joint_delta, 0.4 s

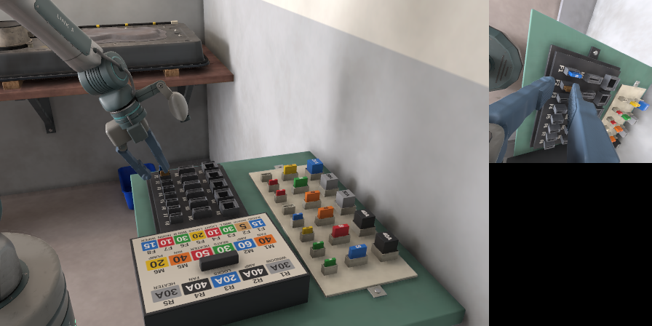R joints -47 3 136 -33 26 154, 354 262 863, 38 7 -92, 90 17 39, 28. Torso joints 19. Base. Camera 450 -644 1336, 10 88 -46, 99 -11 0

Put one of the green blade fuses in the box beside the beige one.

R591478469609519309500 B500500500
